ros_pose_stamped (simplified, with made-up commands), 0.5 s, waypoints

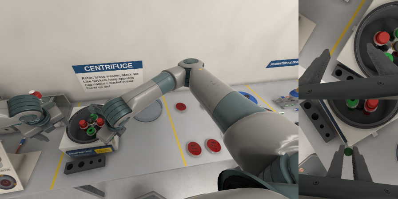R 442 60 217, 27 24 -93, 67 -74 0, 19. L 554 310 206, 28 17 -95, 51 -86 0, 90. Base. Head -18 46. Camera 133 -24 744, 66 -22 -72, -31 -95 0
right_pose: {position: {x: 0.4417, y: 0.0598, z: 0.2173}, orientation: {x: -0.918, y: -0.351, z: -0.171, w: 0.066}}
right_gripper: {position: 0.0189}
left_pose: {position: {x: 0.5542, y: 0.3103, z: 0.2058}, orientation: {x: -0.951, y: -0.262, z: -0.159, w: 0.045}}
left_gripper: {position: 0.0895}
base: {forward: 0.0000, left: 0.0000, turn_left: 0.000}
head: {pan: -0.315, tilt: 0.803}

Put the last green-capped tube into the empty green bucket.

right_pose: {position: {x: 0.5371, y: 0.1317, z: 0.2313}, orientation: {x: -0.938, y: -0.295, z: -0.175, w: 0.056}}
right_gripper: {position: 0.0111}
left_pose: {position: {x: 0.5136, y: 0.4261, z: 0.2001}, orientation: {x: -0.964, y: -0.203, z: -0.167, w: 0.038}}
